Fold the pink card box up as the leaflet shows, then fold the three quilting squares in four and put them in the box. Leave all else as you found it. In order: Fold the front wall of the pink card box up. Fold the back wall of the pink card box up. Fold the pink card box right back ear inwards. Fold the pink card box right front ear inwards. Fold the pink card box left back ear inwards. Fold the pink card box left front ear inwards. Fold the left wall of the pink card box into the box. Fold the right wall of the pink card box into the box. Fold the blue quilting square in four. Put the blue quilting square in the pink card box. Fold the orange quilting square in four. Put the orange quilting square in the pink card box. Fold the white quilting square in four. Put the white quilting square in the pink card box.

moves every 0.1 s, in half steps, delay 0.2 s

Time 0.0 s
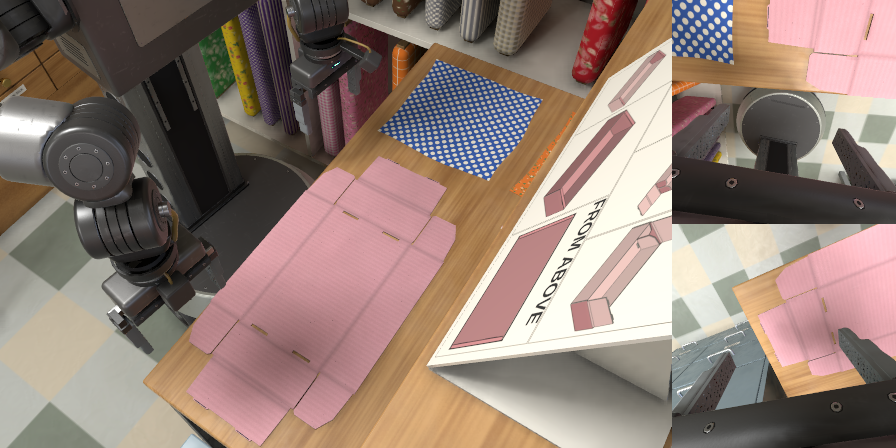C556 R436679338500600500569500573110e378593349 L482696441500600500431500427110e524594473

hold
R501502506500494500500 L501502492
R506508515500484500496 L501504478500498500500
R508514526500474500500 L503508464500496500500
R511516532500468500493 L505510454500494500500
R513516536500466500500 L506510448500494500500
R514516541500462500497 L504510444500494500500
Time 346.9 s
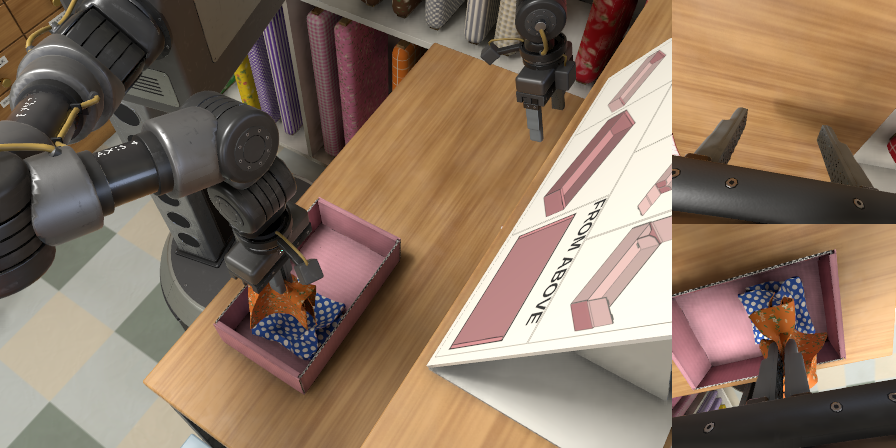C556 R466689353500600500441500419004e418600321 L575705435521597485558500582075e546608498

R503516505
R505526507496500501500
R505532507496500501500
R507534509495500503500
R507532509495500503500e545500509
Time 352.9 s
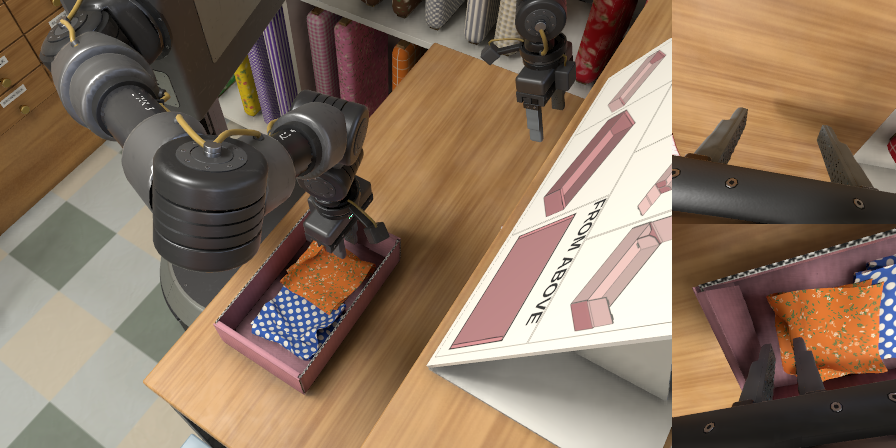C556 R487712382503600504442505419022e461611333 L575705435521597485558500582075e546608498

R498470498
R499468496498500502503
R497464493495502503500
R499462494495502505500
R499464494495502503500
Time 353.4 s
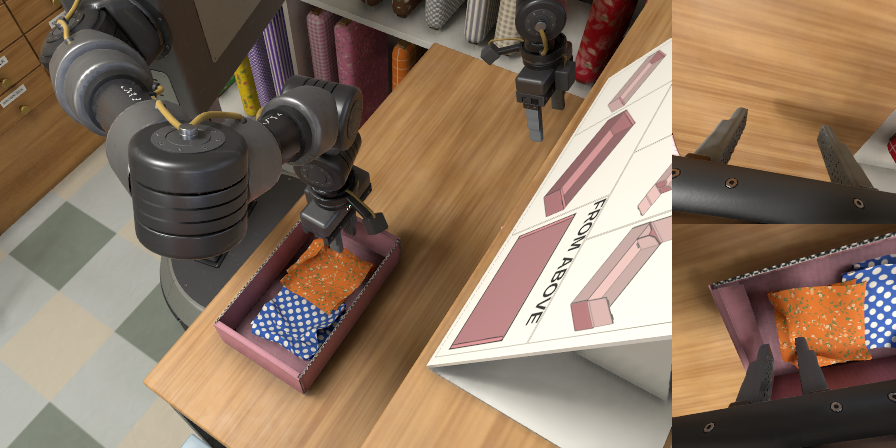C556 R486705381502600503441503419025e459605333 L575705435521597485558500582075e546608498

R499466494495502503507
R499468494498504502500
R501470496500506502508
R503472496500508500500
R503474496500508500505
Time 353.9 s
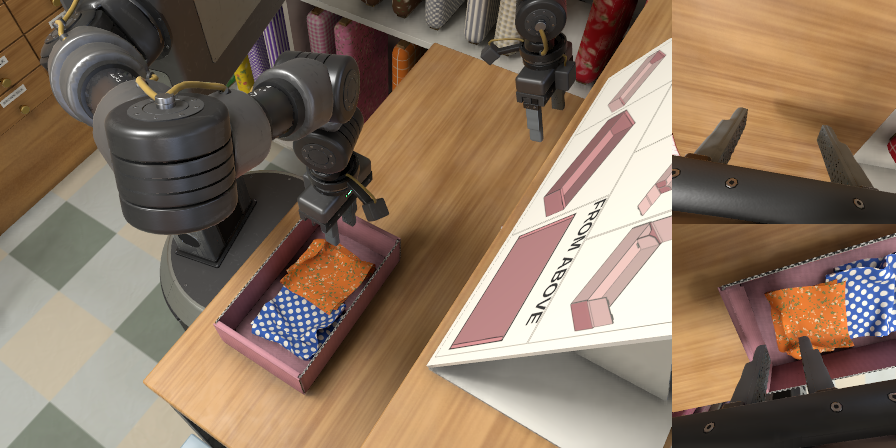C556 R486696380500600500438500421040e456599335 L575705435521597485558500582075e546608498

R502478498500508500500e491478507
R500482498e493482507
hold
hold
hold
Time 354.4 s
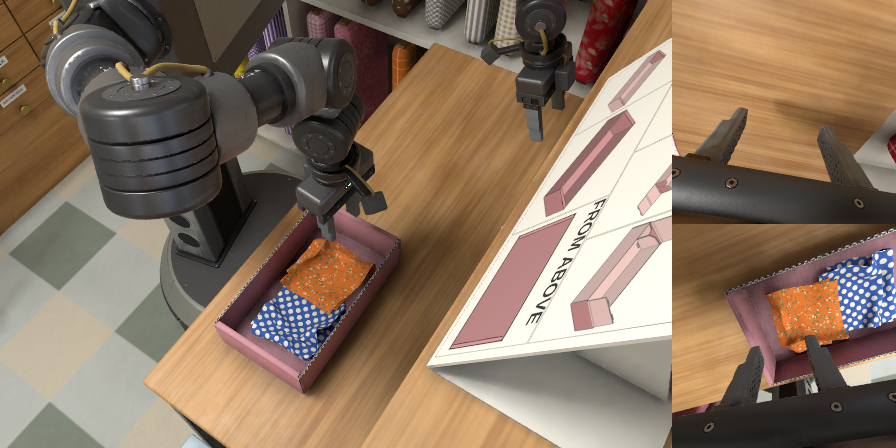C556 R487692379500600500435500424045e454594335 L575705435521597485558500582075e546608498

R516504498498500498504 L500500500500494500500
R533506497497500495508 L498500502498486502497
R549508495495498493500 L498500502497480504500
R554510494493498491505 L498500502497478504500
R560510493491498491500 L498500502495478503500
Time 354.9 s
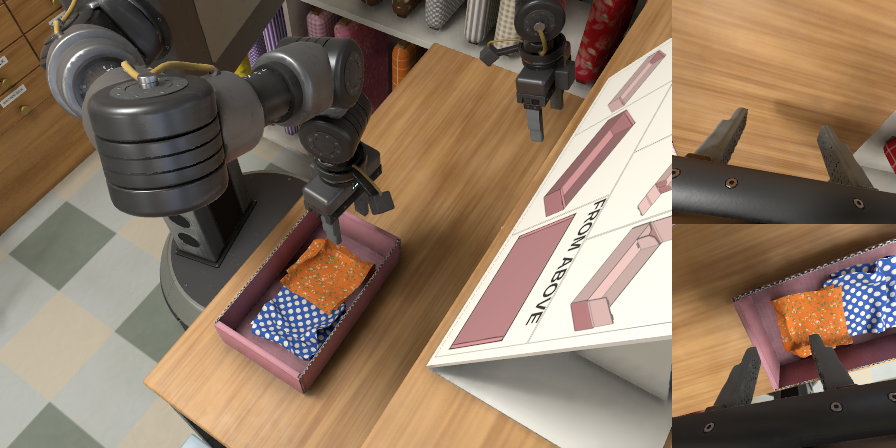C556 R493693378503600498436500423058e457595337 L575705435521597486550502586072e546609498

R562512491492496489505 L498500502495476503497
R564510491494496489500 L497500504495474503500
R566512494494496489504e531508521 L498500502495472505500
R564512491493498491500 L496500501495470505500
R562514491491498491503 L496500501495470505496
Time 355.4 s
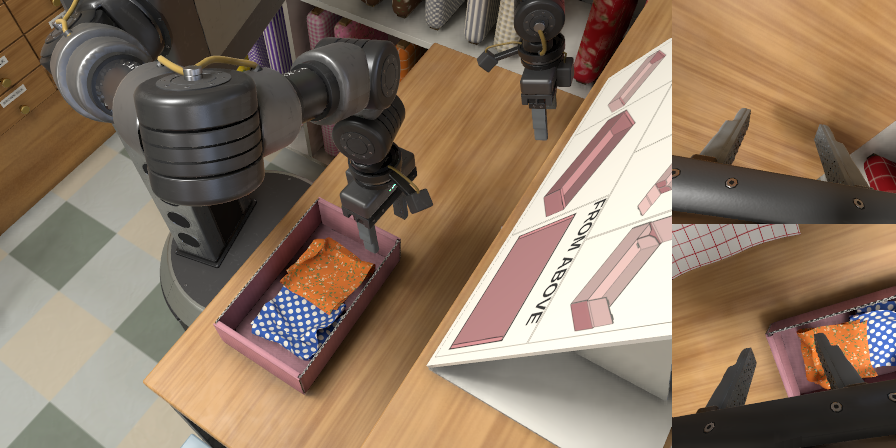C556 R507696376510599493438501422067e465598341 L574705435521597486533506594069e547610499

R558516491493498491500 L495500503495470505500
R554516492495498491500 L495500503495468505500
R552516490495498493500 L496498501495468505500
R550518489495498493504 L496498501495466505495
R548520489495498493500 L497500504495466505500
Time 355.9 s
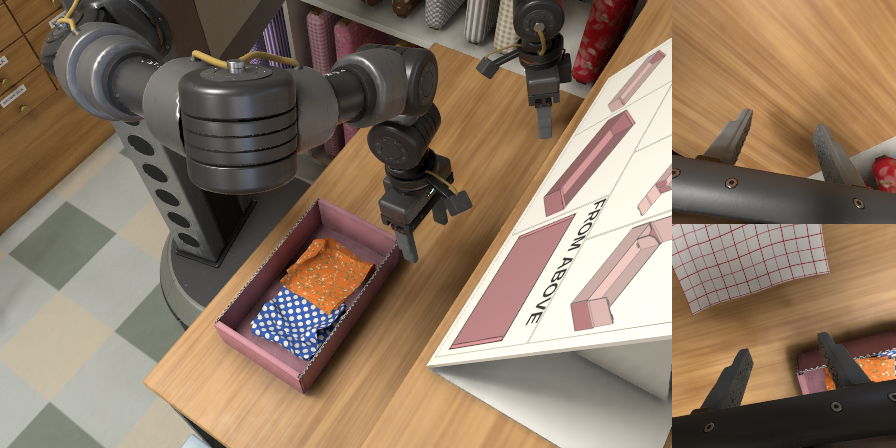C556 R522700374517598487439500421074e472601345 L573705436520597488505512599060e548612499

R548524491497498493500 L497500504495466505500
R548526489497498495500e526520518 L495500503495466505500
R548526487495498495504 L496500501495468505496
R546526489495498495500 L496500501495468505500e500502498
R544528488497498495500e521534509 L496500501495466505500
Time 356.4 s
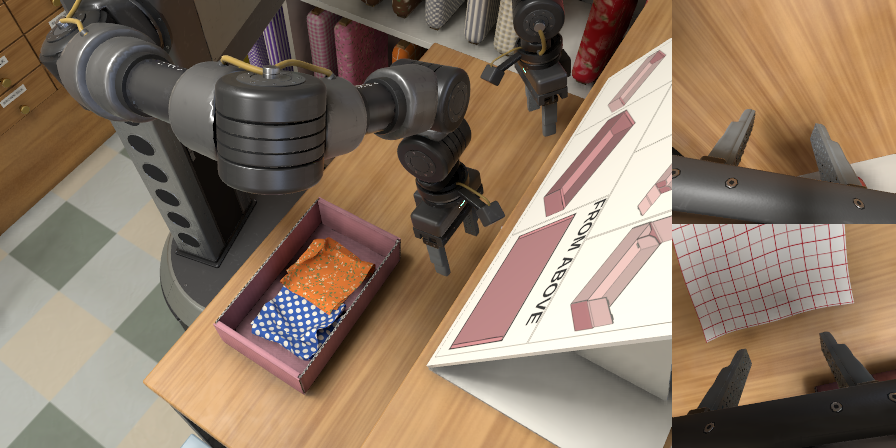C556 R533706371521597484440500420078e478606349 L572705436519598489476515596056e548614500

R542528490497498495500e517536507 L496498501495468505500
R538528490497498495500e515534506 L496500501495468505496
R534526491e515524510 L496500501495470505500
R529526492498500498503 L495500503495470505500
R523522493498500498500 L495500503495472505500
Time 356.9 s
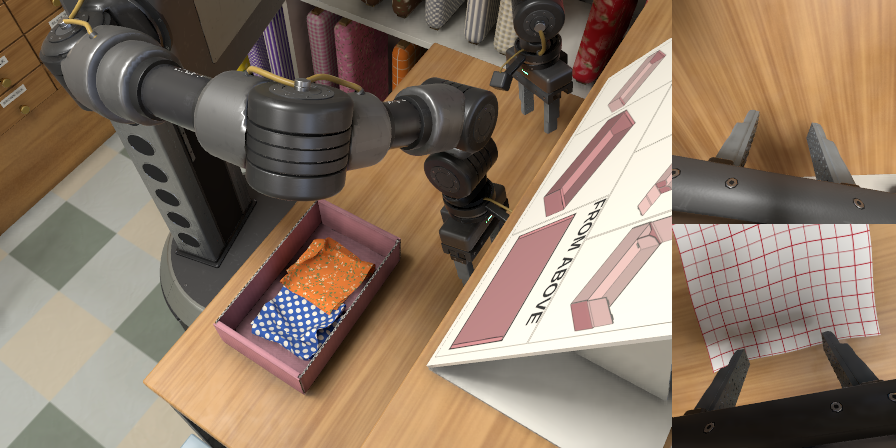C556 R542712369524596483442500419078e482614352 L572705437517598490453517587052e549615500

R517522496e508530501 L496500501495472505496
R512520498e504526499 L496500501495474503500
R510518498500500498500 L498500502497474504500
R509516497 L498498502497476504500
R506516499 L498500502497478504500
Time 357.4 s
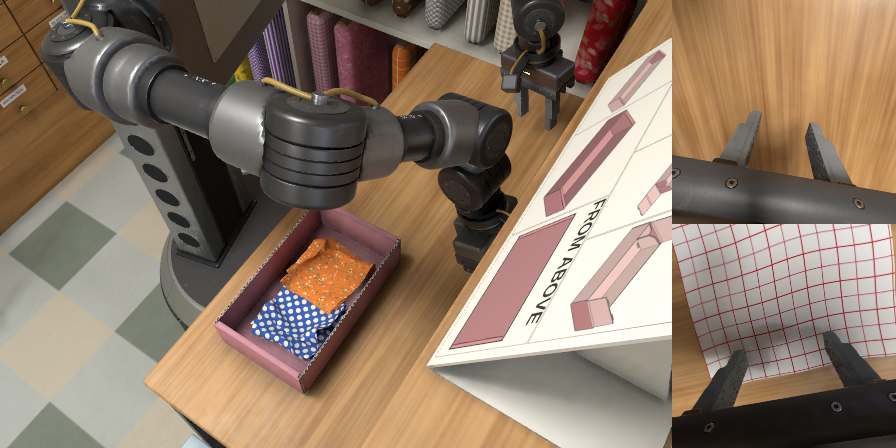C556 R546718368525595482442500419081e485620353 L571705437516598490434518573048e549617501

R504516499 L498500502495480503500
R504514499 L498500500495482503497
R504510499 L498500500497484504500
R502508500 L498500502498486502500
R502506500500500500497 L498500502500492502500
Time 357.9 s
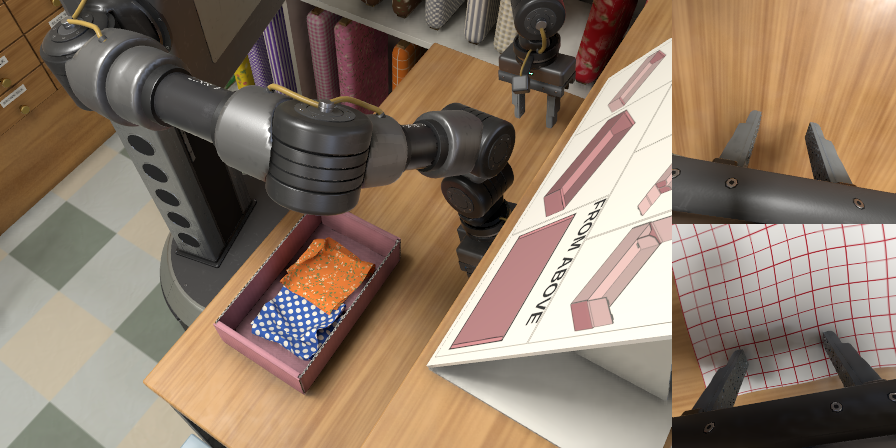C556 R548721367525595482442500419081e485622353 L570705437514598490422518559045e550618501

R500506500 L500500502
hold
L502502500500500500500
hold
hold
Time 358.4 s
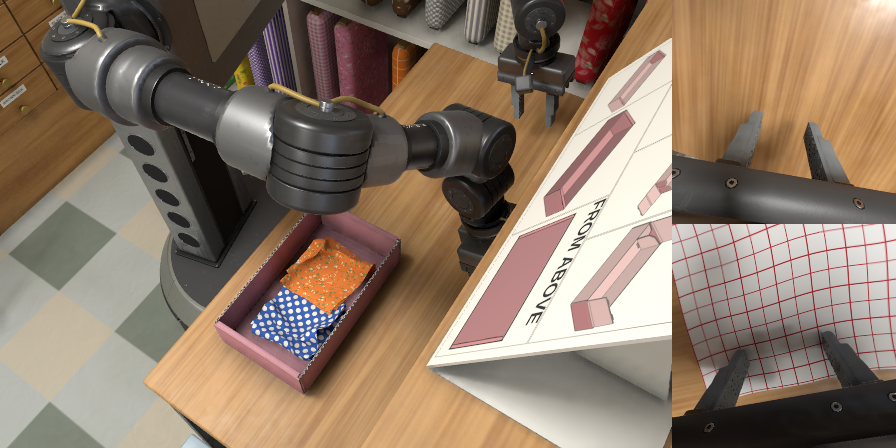C556 R548721367525595482441500419078e486622354 L570705438514598490420517557045e550619501

hold
R499506510502500502503
R499506518
R498506528
R497506532502500502500
R497506536502500502497
R498506538503498505500
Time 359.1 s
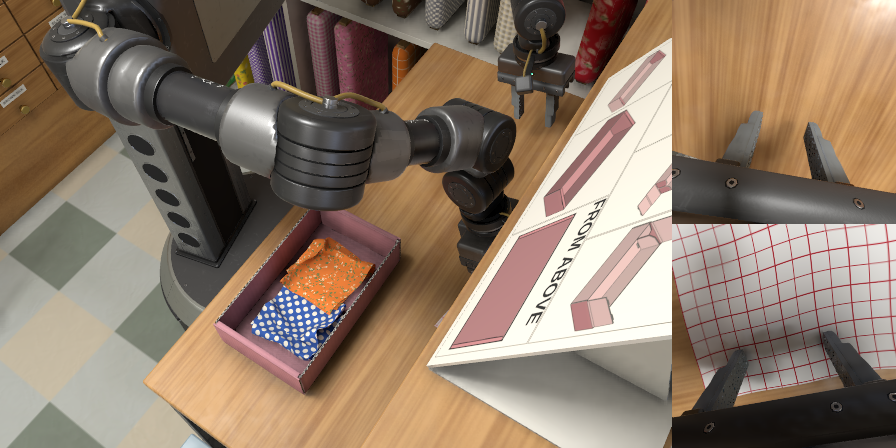C556 R548721371524595482441500419081e487623355 L570705438514598490420517557045e550619501

R496506538
R496506540503500505500
R496506540
R496506540503500505500
R496506540
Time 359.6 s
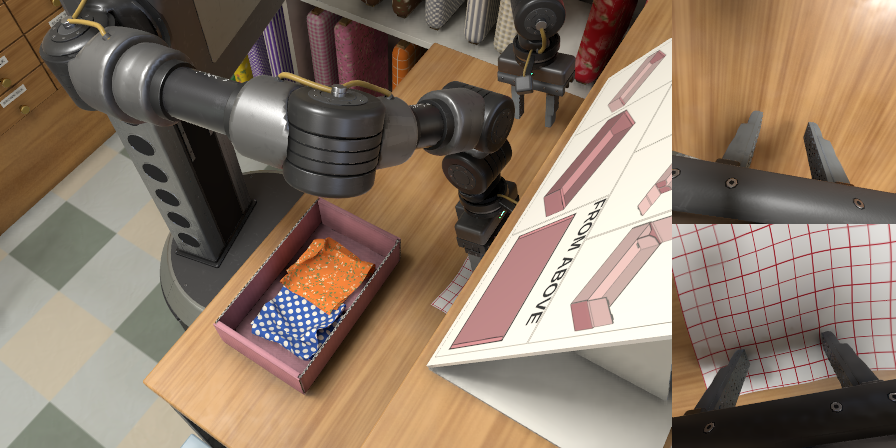C556 R547721380522596484442500419078e490623360 L570705438514598490420517557045e550619501

R496506540503500505503
R494506542
R493506544503500505500
R493506544503500505497e514500526
R493506544503500505500e514502526
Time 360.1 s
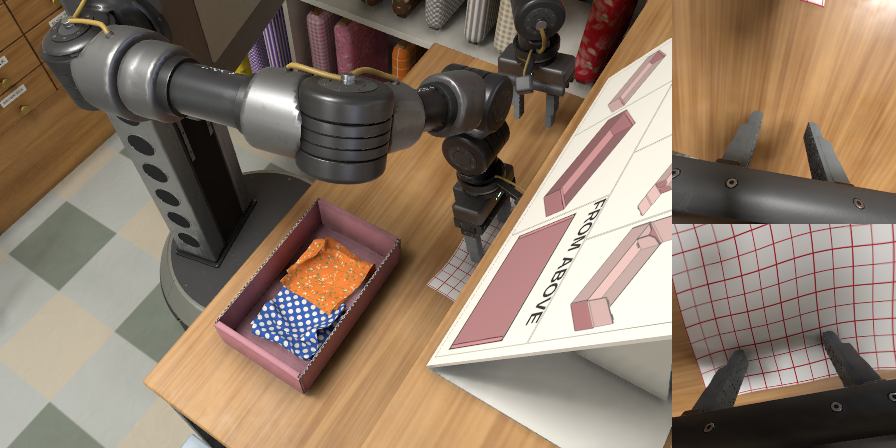C556 R546721390519597486441500419081e493623364 L570705438514598490420517557045e550619501

R493506544503500505500e513504524
R489506543e511504522
R488506541503500505500
R486506540503498505500
R484506538503500505500
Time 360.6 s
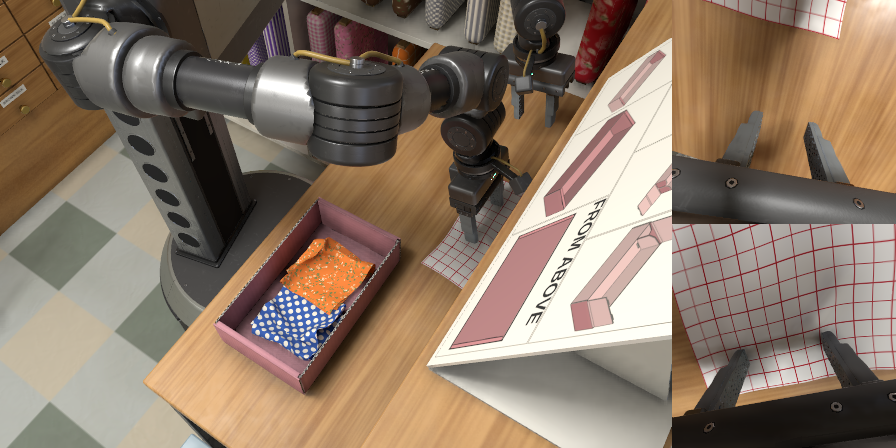C556 R545721399517598488441500419078e495623370 L570705438514598490420517557045e550619501

R480506539503500505503
R478506539503500505500
R478506539503500505500
R478506539505500507497
R476506539
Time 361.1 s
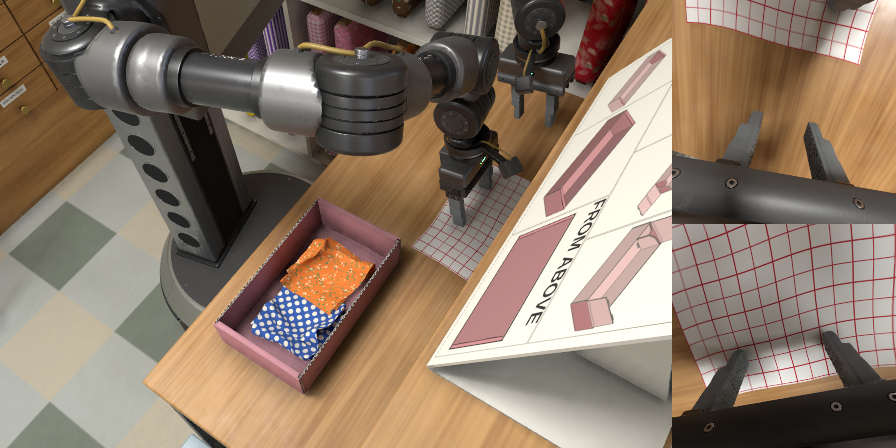C556 R540721407514599490442500419081e497623373 L570705438514598490420517557045e550619501

R474506539503500505500
R472506538503500505500
R472506536505500507500
R472506536
R471506534503500505503
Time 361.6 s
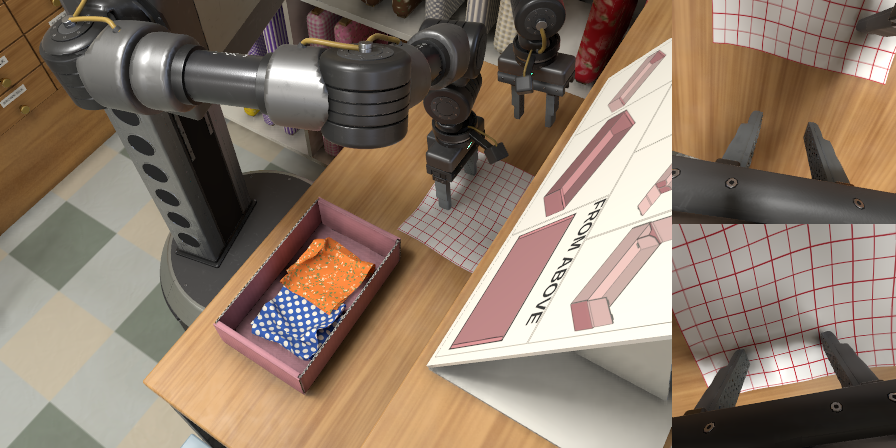C556 R535721416510599493441500419078e498624376 L570705438514598490420517557045e550619501

R471506534503498505500
R467506531503500505500
R467506529503500505497e503500509
R465506529503500505500
R465506531503500505500
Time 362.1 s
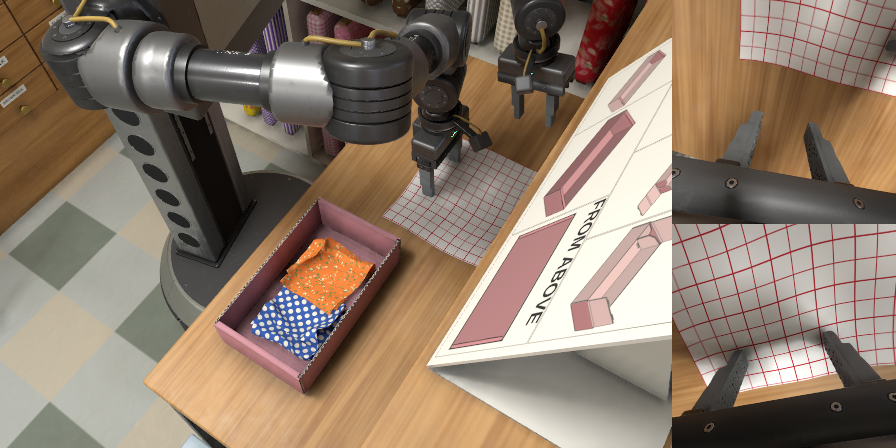C556 R528722424507600495442500419078e499625379 L570705438514598490420517557045e550619501

R463506533503500505500
R463506531503500505500
R463506531503500505500
R465506529503500505500
R465506529503500505503
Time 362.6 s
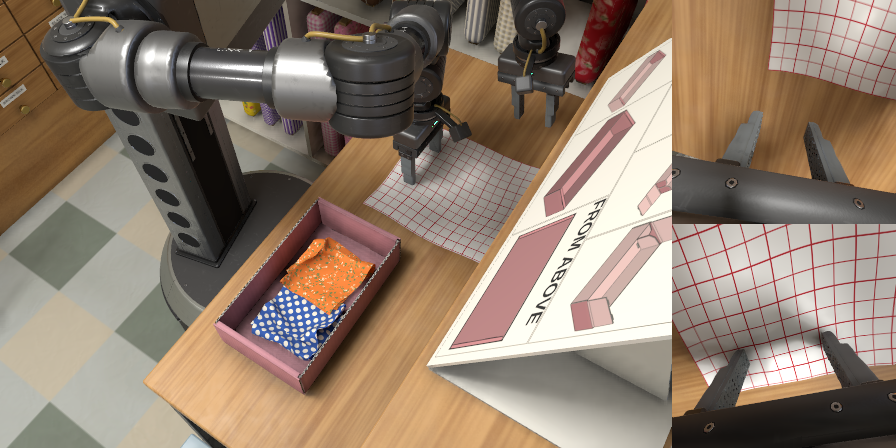C556 R520722430504600497442500419078e500625381 L570705438514598490420517557045e550619501

R468506527503500505500
R470506526503500505500
R472506522503500505497
R475506518
R480506515
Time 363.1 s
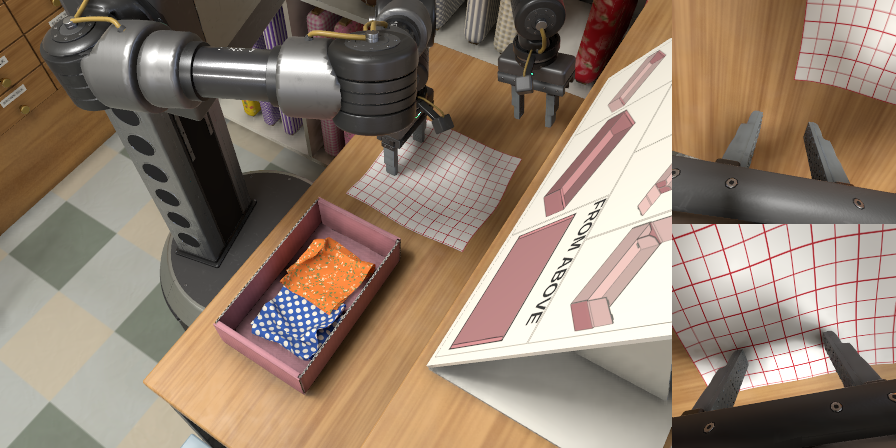C556 R513722436501600500442500419078e501626383 L570705438514598490420517557045e550619501

hold
R493506505
hold
R496506501502500500503
hold
hold
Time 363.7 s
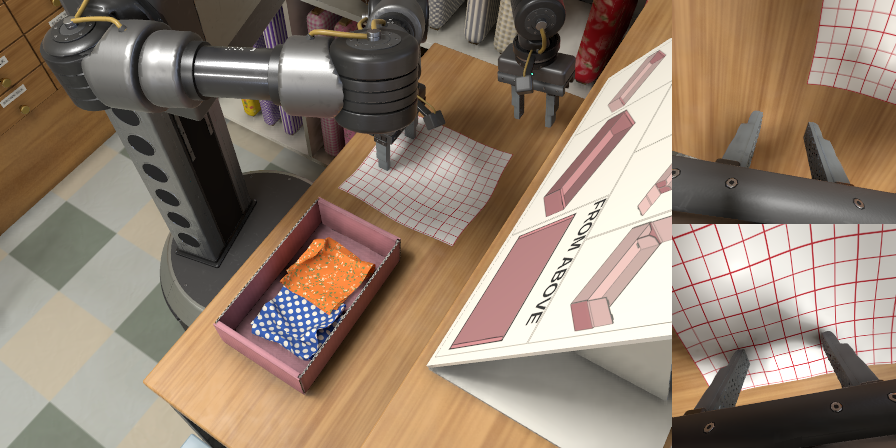C556 R511722438500600500441500419078e501627384 L570705438514598490420517557045e550619501

hold
R498506500500500500497
hold
hold
R498498500 L498500500
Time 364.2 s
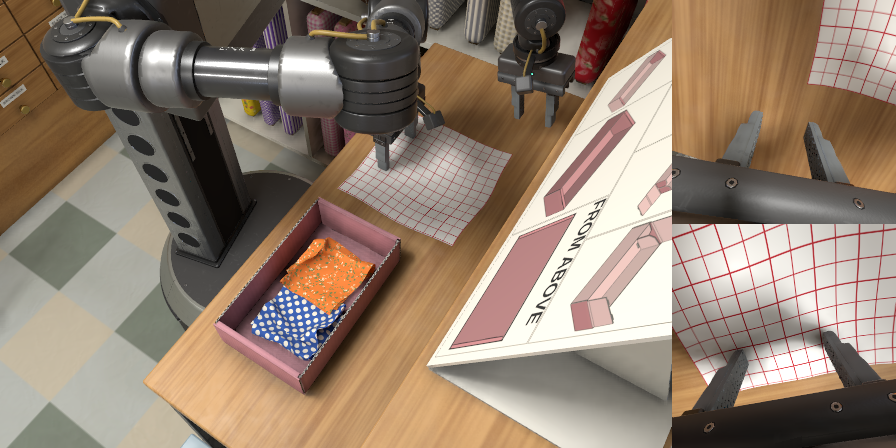C556 R511722438500600500442500419078e501627384 L570705438514598490420517557045e550619501

R498492498
R500482498 L496500501
R500478498500502500500 L496500501
R500478498500502500503 L494500501
R501482496500504500500 L494500501
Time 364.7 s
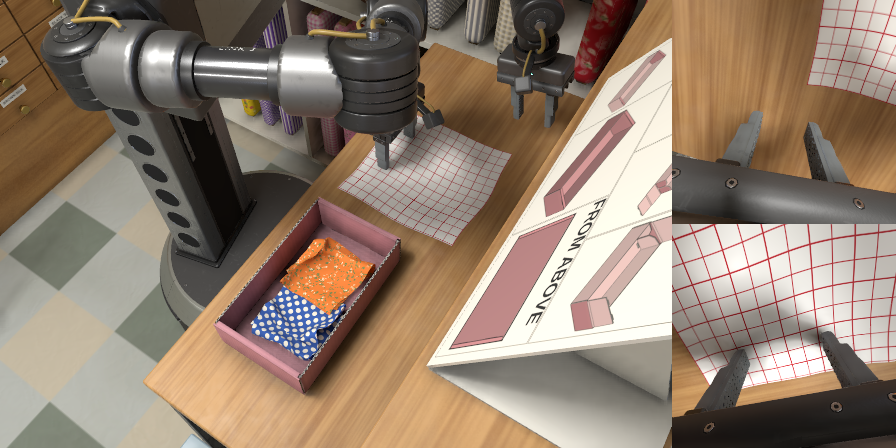C556 R511720438500600500442500419078e501625384 L569705438514598490420517557045e550619502

R501486494500504500500 L494500501500500502500
R499488494500506502500 L493500503
R499490492500510502500 L493502503
R500492490500514500497 L493502503502500500500
R502492488500516500500e494486485 L494502501
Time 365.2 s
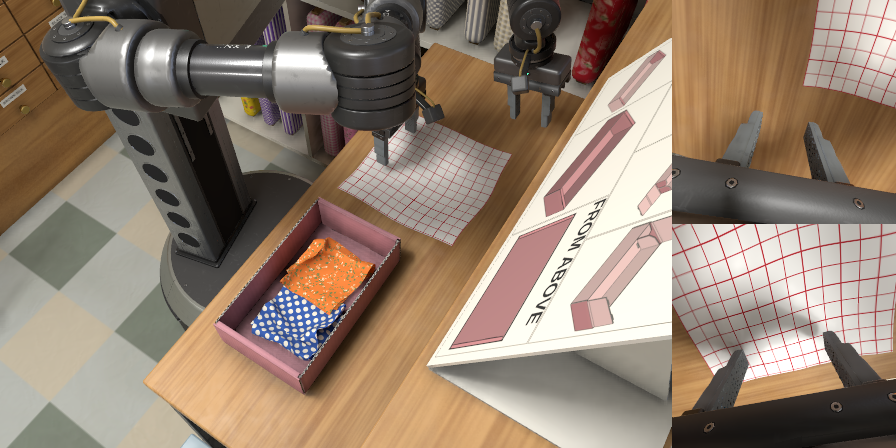C556 R511716436500600500438500422081e500622382 L568705438514599490420517557045e550619502

R500492486500518500500e494478489 L492502501
R499492482500522500500e494482489 L490500500500500502500
R497494481500526500495e493490481 L490500502
R499494478500530500500 L491500503
R500494476500532500500 L490502502
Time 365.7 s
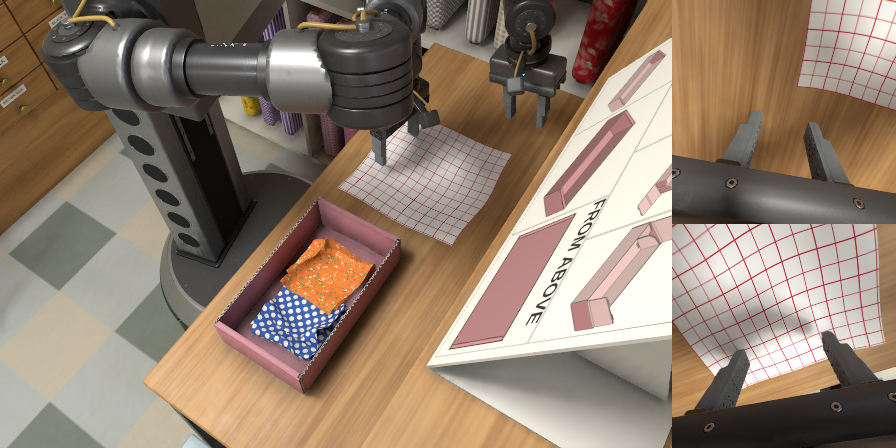C556 R511714433500600500427500432073e498619379 L566705438513599491420516558045e550619502

R500494476500534500500 L490502502502500502500
R499494478500534500495 L487502504
R500496476500536500500 L483504506502500502500
R500494476500536502497e489486478 L481504505502500502500
R500496474500538502500e489484480 L477504507e497490495
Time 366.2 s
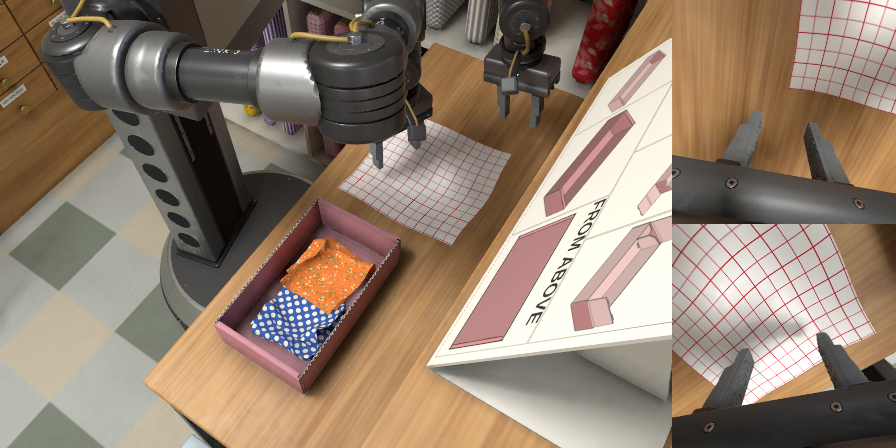C556 R510712426500600500410501456068e496619373 L563706438512599492420514558045e550619502

R500494474500538500497 L474504508503500505500e497488495
R496496471500540500500 L473502508503500505500e497488495
R496494471500540500497 L469504505503500505500
R498496471500540500500 L467504505503500505500
R498496473500540500497 L467506507
